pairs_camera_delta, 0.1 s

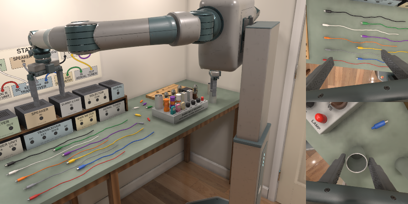R 417 -64 1960, 4 93 37, 1 -37 93, 62. L -451 -15 1241, 3 93 37, 51 -34 79, 128. Base. Camera 1577, -3 -93 -37

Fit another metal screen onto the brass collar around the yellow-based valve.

R: position x=+0 y=+0 z=+0 grip=-40 | L: position x=+0 y=+0 z=+0 rotation rx=+0.0 ry=+0.0 rz=-0.1
